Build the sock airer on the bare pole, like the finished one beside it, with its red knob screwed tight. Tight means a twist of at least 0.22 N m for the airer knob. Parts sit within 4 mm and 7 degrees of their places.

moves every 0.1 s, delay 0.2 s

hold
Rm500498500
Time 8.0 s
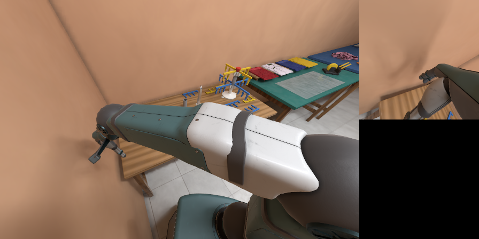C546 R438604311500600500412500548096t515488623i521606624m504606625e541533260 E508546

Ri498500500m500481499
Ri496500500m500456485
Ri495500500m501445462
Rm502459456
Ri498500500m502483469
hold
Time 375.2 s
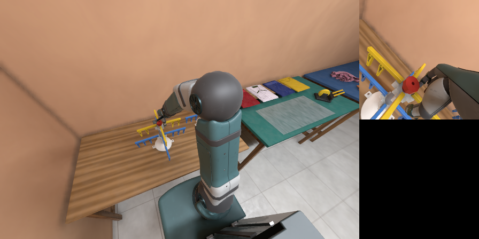C547 R476649382500600500456500590030t516516624i515579625m507543574e521537300 E480548

R476500491500494500500i500501500
R472498482501493500500
R469499486501493501500t505504500i500501500
R486500479500495500500t506507500
R510499469500498500500
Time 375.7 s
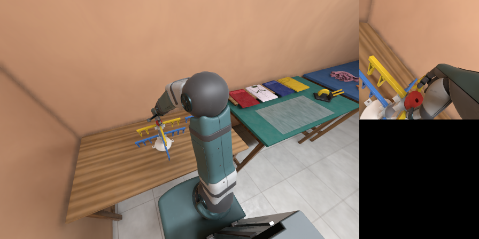C547 R464649384500600500449500586035t512510624i515577625m507543574e517539305 E480548

R523498484500503501500t501502500
R525500509500507501500t499500500
R528502518499508500500t499499500
R533501515499508499500t499499500
R516500522i499493499
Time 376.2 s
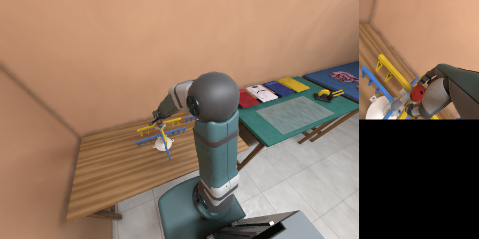C547 R471649380500600501451499587032t516517624i516583626m507543574e521537299 E480548

R491500531i500495500
R478502516500497500500i500499500
R476500491500494500500i500501500
R472498482501493500500
R470499488501494500500t506503500
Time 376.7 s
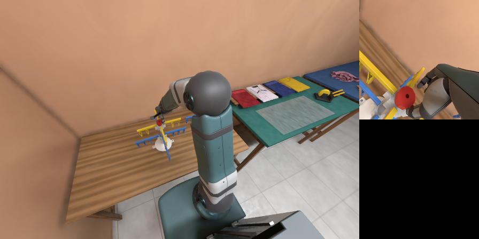C547 R471650387500600499454501589031t511514624i515577625m507543574e519539304 E480548

R494500495500499500500t506507500
R522500495500504500500t504508500
R523499496
R509499498500502500500t500503500
R500501500t498499500
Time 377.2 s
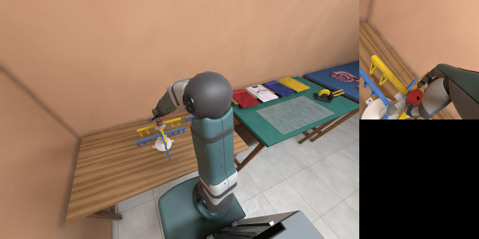C547 R469649383500600500451500587029t517517624i515578625m507543574e518538302 E480548

hold
Rt498498500
hold
R496500492500498500500
R489500476500495500500
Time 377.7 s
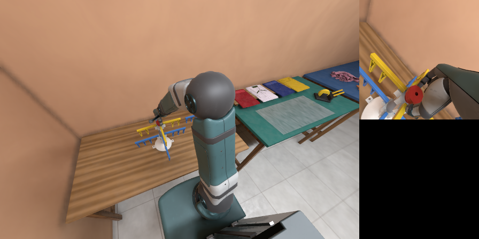C547 R469649383500600500452500587029t515516624i515578625m507543574e519538302 E480548

R493500479
R508500501500502500500
R523500516500506500500
R533500515500508500500i499495500
R526500517500507500500i500491500
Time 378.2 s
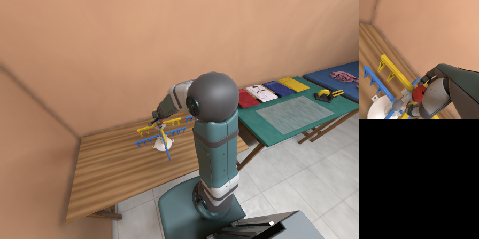C547 R470649379500600500450500587032t515516624i516583625m507543574e520537299 E480548

R502500529i500491500
R483501526500499500500i500498500
R477501502500495500500i500501500
R475498484500493500500i500503500
R468498485500493500500i500502500
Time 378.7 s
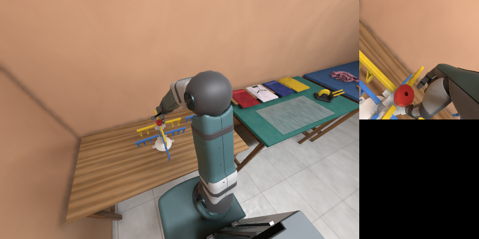C547 R472650388500600500455500589030t513515624i515575625m507543574e519539304 E480548

R476500484500494500500t506505500
R499500472t506508500
R519499474500501501500t502504500
R524498498500505501500t500501500
R526501516500507500500t499499500
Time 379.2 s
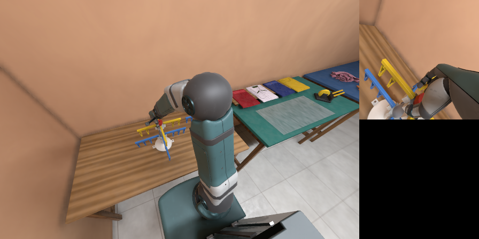C547 R465649377500600500446500584029t516516624i515578625m507543574e518538301 E480548

R533502516499508500500
R527500517499507500500t499499500i498493500
R503499529i499492500
R483501527500499499500i500498500
R477501503500495500500
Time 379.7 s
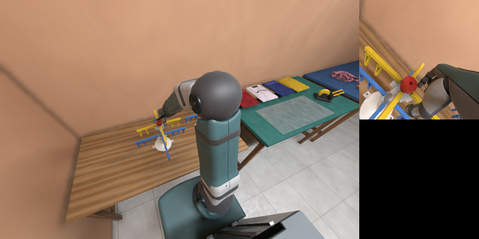C547 R476649384500600500457500590030t516516624i515578625m507543574e520537301 E480548

R474499484501493500500
R468498484501492500500i500501500
R476499483500494500500t506505500
R499500472t505508500
R519499475500501501500t502504500
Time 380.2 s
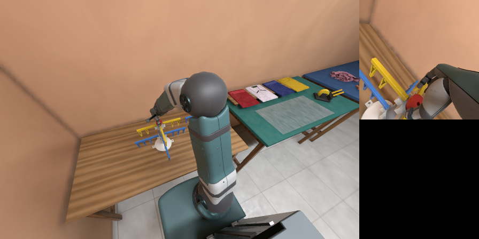C547 R463649384501600500447500585035t514511624i515577625m507543574e516539304 E480548

R524499498500505501500t500501500
R526501515500507500500
R533502515499508499500t499499500
R527500517499507500500i499493499
R504500529i499491499
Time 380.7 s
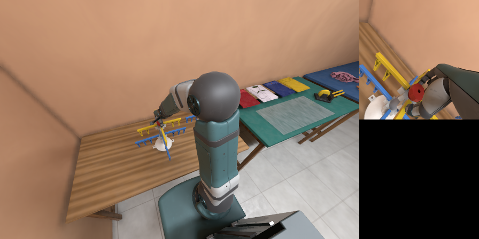C547 R473649380500600500452500588032t516517624i516584626m507543574e521537299 E480548

R483501527500499499500i500498500
R476501503500495499500
R474499485501493500500i500501500
R468499484501493501500i500501500
R480500491t509505501
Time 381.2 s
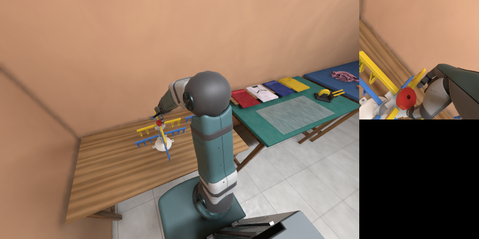C547 R469649386500600499452501588032t509513624i515577625m507543574e518539304 E480548

R508500495500502500500t513511501
R525499496500504500500t507510500
R517499497t504507499
R504500499500501500500t499500500
Rt497497500
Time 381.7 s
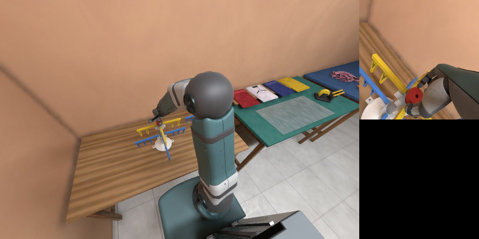C547 R469649383500600500451500587028t518518624i515578625m507543574e518538302 E480548

hold
Rt498498500
R500500500500499499500
R499501500500492494500
R498502500501485489500
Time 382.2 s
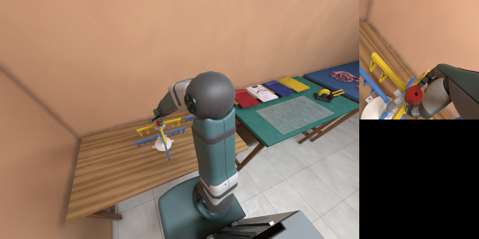C547 R470649382500600500451500587030t516516624i515578625m507543574e519538302 E480548

R498501500504482489500
R498500499507481490500
R499500497509480490500
R499500497509482491500
R499500498506489495500
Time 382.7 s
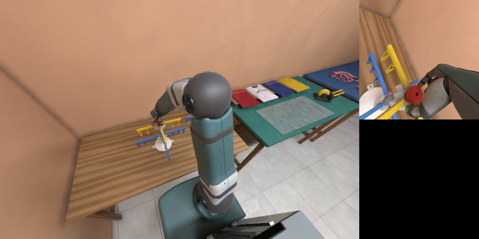C547 R469650383517598510429505570030t516516624i515578625m507543574e518538302 E480548

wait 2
R500500500500500500500
hold
Rt499505500i500495500
hold
Rt500505500i500495500
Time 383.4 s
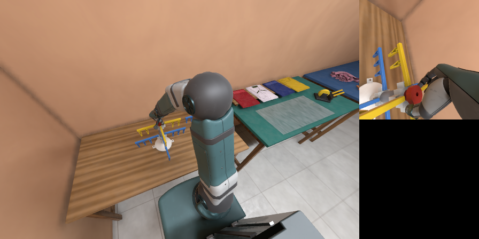C547 R469650382521596520420505560029t515516624i515578625m507543574e518538301 E480548

Rt500504500i501500500
R500500500t500504500i500501500
Rt500504500
Rt501505499i501493499
Rt502519495i503479495m500500497
Rt503531489i504468490
Rt503534487i504467488m500500497
Rt504535486i505466487m500500497
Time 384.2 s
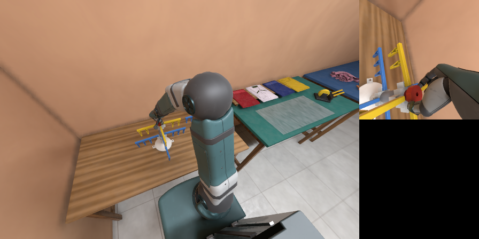C547 R469650382521596520420505560019t515524624i516572625m507543573e518538301 E480548

Rm500500497
Rm500500497
Rm500500497
R500500501499501500500
R501500502496507503500m500500497
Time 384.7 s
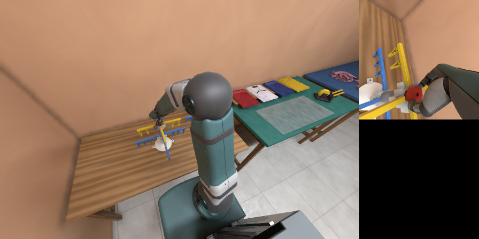C547 R469650382521596520420505560018t515525624i514571625m507543568e518538301 E480548

R501499502493513506500
R502499503493515507500
R502499503493516508500m500501498
R503499503493517508500
R504499503493517508500
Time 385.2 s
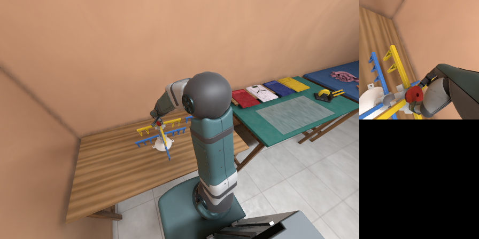C547 R469650382515599508431505572018t511524624i514571625m507544564e518538302 E480548

R504500503494517508500
R505500503495517509500t512535487i506467488
R505500502495517509500
R505500502495517509500
R506500502496517509500
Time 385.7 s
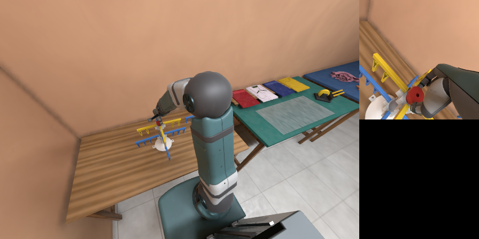C547 R469650382499600495455504589019t508524624i514571625m507545563e518538303 E480548

R506500502497517510500t515535487
R506501501497517510500
R506501501497517511500
R506501500498517511500t517535487
R506501500499515511500
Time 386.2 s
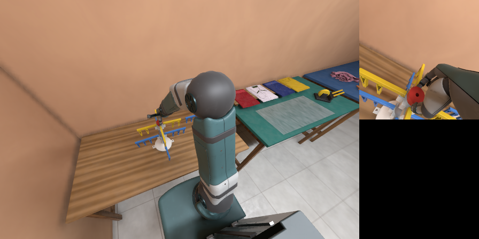C547 R469650382479597491481505598018t506525623i516571625m507545563e519538302 E480548

R506501501499510507500t520535486
R505501501
hold
R504501501t522535486
Rt515527492i502473491
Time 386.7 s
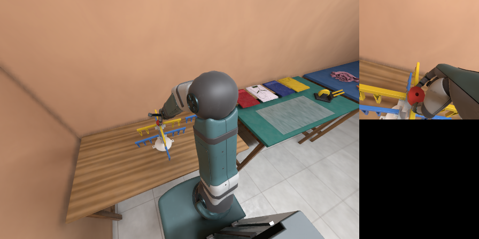C547 R469649382466594494497505600017t506526623i517571626m507545563e520538301 E480548

Rt506509499i500491498
Rt499499500i499501500
Rt500497500i499503500
Rt500495500i499505500
Rt505489501i498508500m500499505
Rt507492501m500499506
Rt507496501i498501500m500500507
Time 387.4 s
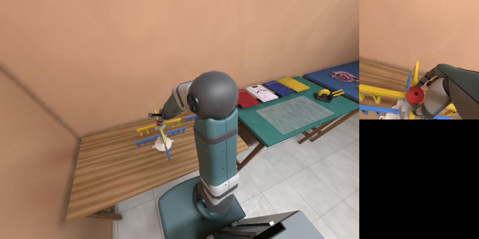C547 R470650382466594494498505600023t506522623i518576626m507545563e520538301 E480548

Ri499497499m499500506
Rt503501500m499500505
R500500500500499499500m500500503
R499500501501492494500
R497499501501484488500m500500501
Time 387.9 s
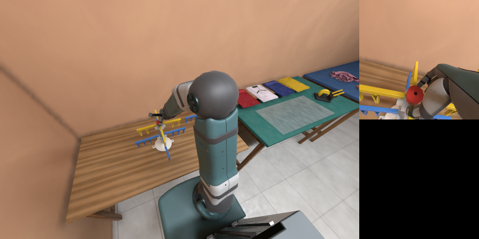C547 R470650383466594494498505600030t514515624i516578625m506543572e520538301 E480548

R496499500502480486500
R497499500503479486500
R497500500504479486500
R497500499505479487500
R497499499506479488500
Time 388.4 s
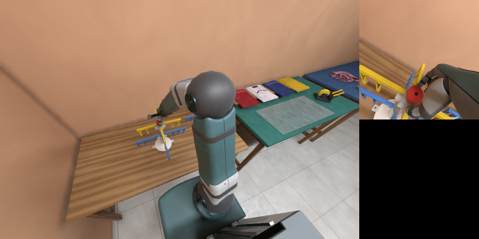C547 R470650383487599491472505596030t515516624i516578625m506543574e519538302 E480548

R498500498507479488500
R497500498508479489500
R497500498508479489500
R498500497509479490500
R499501497510481491500
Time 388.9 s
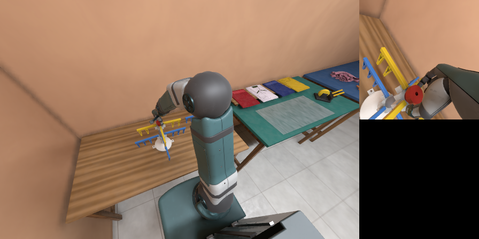C547 R469650383511599503438505578030t515516624i516578625m506543574e518538303 E480548

R499500498506488494500
R499500499502496498500
hold
R500500500500500500500
hold
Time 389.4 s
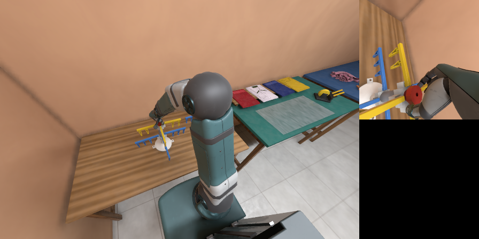C547 R469650382521596520420505560030t515516624i516578625m506543574e518538301 E480548

Rt500504500i499496500
hold
Rt500504500i500496500
Rt500504500i500499500
Ri500501500
Rt500499500i500499500
Rt501512498i502486498m500500498
Rt502525493i503473493m500500497
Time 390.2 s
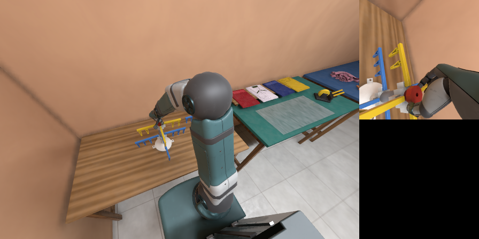C547 R469650382521596520420505560024t515520624i515576625m506543574e518538301 E480548

Rt504534488i505466488m500500497
Rm500500497
Rt504535487i502467487m500500497
Ri496468487m500500497
R499501498499501500500t503535487m500500497
R500500500496506503500
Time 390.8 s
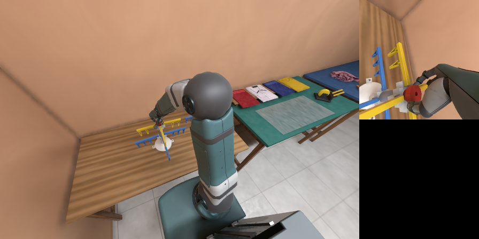C547 R469650383521596520420505560019t516523624i526570625m506544570e517538301 E480548

R502499503493512506500t509534487m500500497
R503498504492515507500
R504498505493517508500t513535487i504468488m500500497
R505499505494517508500
R505499504494517508500t516536487m500501498
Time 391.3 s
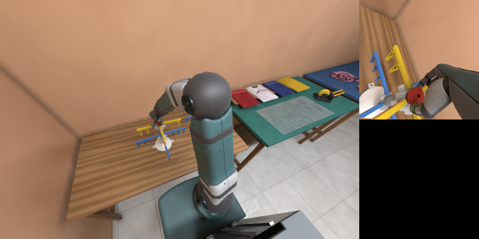C547 R468650382517598509429506570019t508523623i516571625m506544565e517538302 E480548

R503499501494517508500t515536486i492469486
R502499500494517509500
R502499501495517509500t518534487i491468485
R505499503496517509500t522535486i496467486
R507499504496517510500
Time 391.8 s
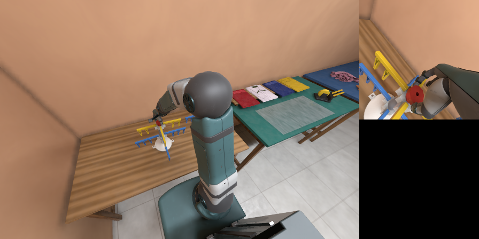C547 R469650382502600495452505588017t506524623i525569625m506545563e518538303 E480548

R509499504497518510500t518534486i499469487
R511499504497518511500
R511499504498518511500
R512499504498518512500
R512499503498517511500
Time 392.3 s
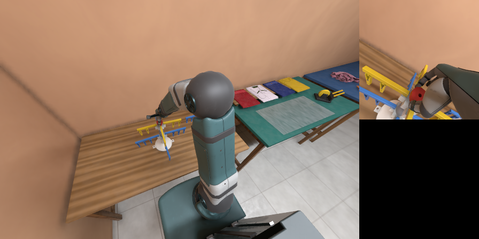C547 R468650382482598491478505597016t514525623i519569625m506545563e519538302 E480548

R513499503499511507500t499527489
hold
Rt490505499i501476488
hold
Rt493503500i500477489
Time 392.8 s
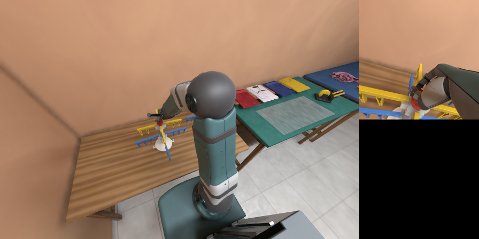C547 R468650383466594495497504600000t529549615i519562624m506545563e521538302 E480548

Rt491496502i497485493m500500502
Rt489481507i492503500m500499507
R509499496t488472507i489517502m500500508
R511500496499500499500t488470507i493519502m500500506
R508502497501495496500t487469504i495515500m500500506
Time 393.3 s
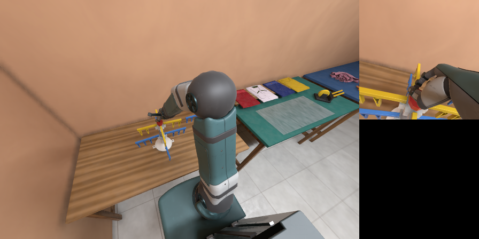C547 R469650383466594495498504600000t531545618i522560624m506544565e521538302 E480548

R501503498503490492500t485473502i498506500
R498503499503487490500t483480500i499500500
R498500500504486491500t493499500
R499499499504486491500t499509500i500498500
R498499499504487491500t503510501i501499500
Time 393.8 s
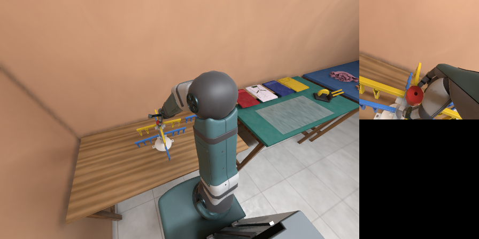C547 R470650383475597494486503599041t515506624i515580625m506544574e520538301 E480548

R498499500504487491500
R499499500504487492500
R499499500503487492500t501501500
R497499497503488492500
R491500484502489495500
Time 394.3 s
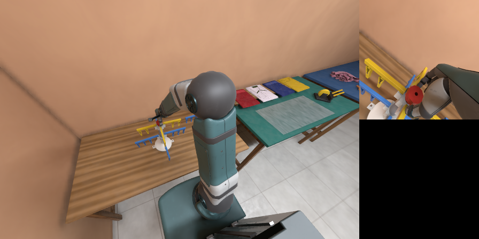C547 R470649382492600497462499593031t515515625i515578626m506544575e519538302 E480548

R488500474501492498500
R500499489500498500500
R516500510500505500500
R529501517500508500500
R536500518500509500500i495499499
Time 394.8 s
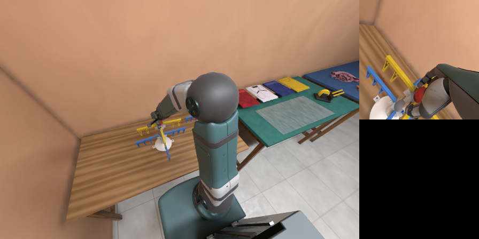C547 R468649377500600500448500586031t515515625i516579626m506544575e520537299 E480548

R521500525499507500500i495491499
R494500532500502500500i498493499
R478501516500497500500i500499500
R476501492500494500500
R473498483501493501500t502501500
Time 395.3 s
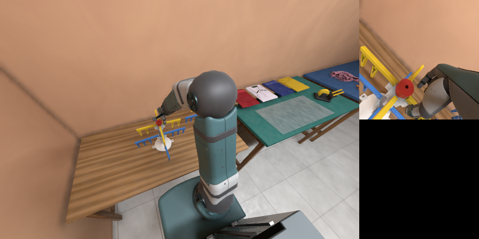C547 R474649388500600500456500590030t515515625i515577625m506544575e519539304 E480548

R469499484500493501500t510501500i500501500
R485500477500496500500t511507500
R509500470t508508500
R524498485500503501500t501503500
R526499509500507500500t498500500
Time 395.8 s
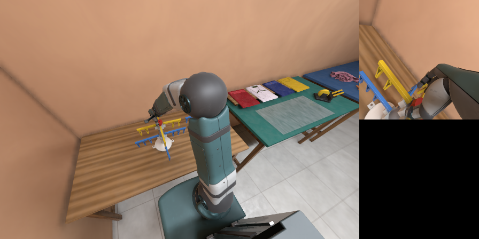C547 R463650380500600500447500585032t515514624i515578625m506544575e517538302 E480548

R529502518499508500500i499499500
R537501519499509500500
R529501532i491501500
R515502546i486498499
R505504531499501501500i490496499
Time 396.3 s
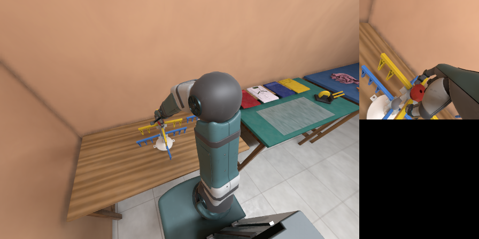C547 R474648380500600500453500588031t516516624i527580626m506544575e524536301 E480548

R489501497500496501500i498499500
R467498480501493500500i502499500
R465500486501493500500i502500500
R495500496500498500500t508507501
R522500497500504500500t504507500
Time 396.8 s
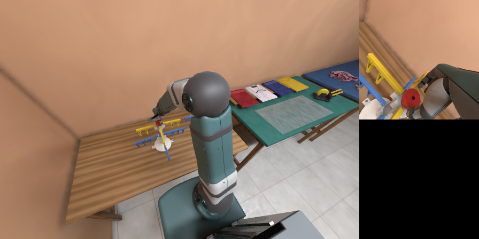C547 R467649385500600500451500587036t508510624i514578625m506544575e518539305 E480548

R522499496t500506500
R510500498500502500500t499503500
R503501501t499500500
Rt499498500
Rt499498500
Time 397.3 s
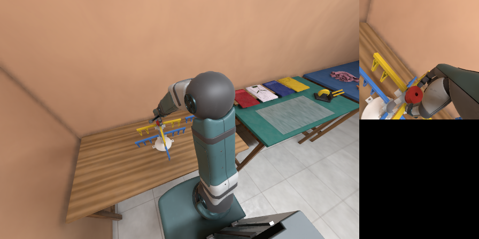C547 R469649382500600500452500588028t517518624i515578625m506544575e519538302 E480548

hold
R499500500500496497500
R498501500500488491500
R497501499502482488500
R497501499506480489500
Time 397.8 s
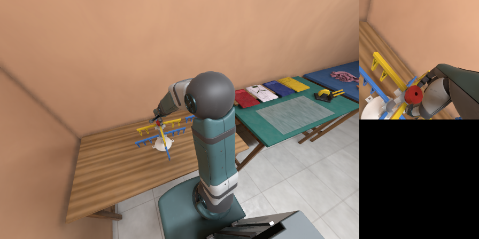C547 R470649383501600500450501587030t516516624i515578625m506544575e519538302 E480548

R498500498509480490500
R499500497510481491500
R499500497508485493500
hold
hold
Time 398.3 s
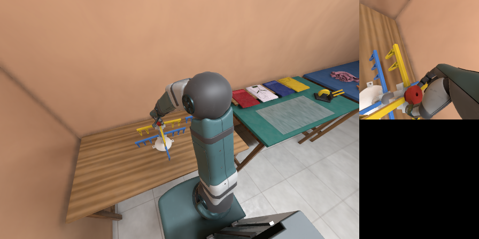C547 R469650382519597515424505565030t516516624i515578625m506544575e518538302 E480548

hold
Rt500505500i500495500
hold
Rt500505500
Rt500504500i500496500
Rt500504500i500501500
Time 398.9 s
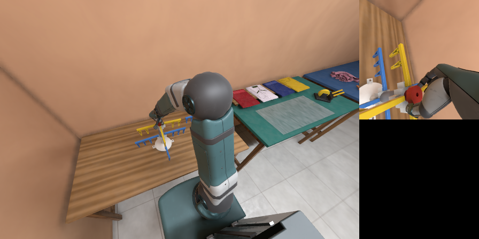C547 R469650382521596520420505560025t516519624i515575625m506544575e518538301 E480548

Rt500504500i500501500
Rt500506499i501493499m500500499
Rt501519495i502479495m500500497
Rt503531489i504467489
Rt503534487i504466487m500500497
Rt503535486i505465487m500500497
Rm500500497
